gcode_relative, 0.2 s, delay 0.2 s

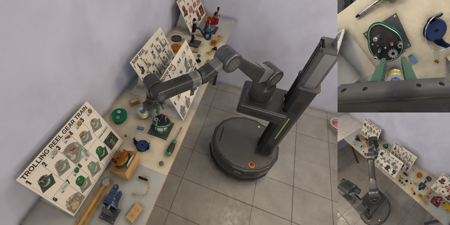R 577 513 922, 0 0 -100, 40 92 0, 32. Base. Camera 228 1155 1822, 24 -59 -77, -92 -39 0

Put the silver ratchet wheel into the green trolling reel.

G91 G1 X-0.5 Y0.6 Z-7.3 A0.3 B0.3 C-0.5 S32.0
